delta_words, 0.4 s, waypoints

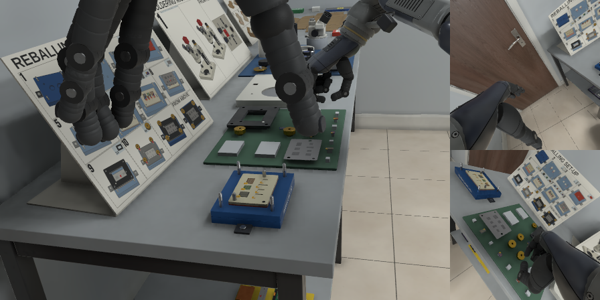R 188 327 922, 0 100 -1, -100 0 -7, 3, tips 17 34 106, 18 60 108, 6 43 74, -10 40 66, -22 39 59. L -20 88 248, 0 100 0, 96 0 -29, 96, tips 15 12 123, 21 -106 124, 4 -106 125, -13 -107 122, -28 -104 102. Base. Camera 390, -4 41 91, 100 9 0

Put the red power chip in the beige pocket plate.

R right 24 down 24 away 33 cw 20 tipright 1 close 1t501500500i500500500m500500500r500500500l501500499 L right 0 tipaway 0 B500500500
